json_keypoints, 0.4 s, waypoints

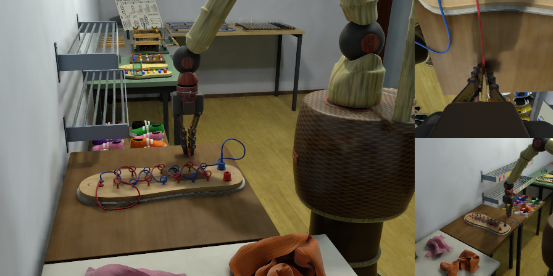R 549 14 22, -1 0 -100, 99 12 -1, 4. Camera 576 1277 556, -6 -93 -37, -100 7 1
{"arm": {"points": [550.1, 14.3, 141.8, 537.4, 12.7, 21.9, 561.3, 15.4, 21.8]}}

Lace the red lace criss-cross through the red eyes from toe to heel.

{"arm": {"points": [551.0, 16.1, 141.7, 528.3, 13.0, 21.9, 572.0, 18.5, 21.6]}}
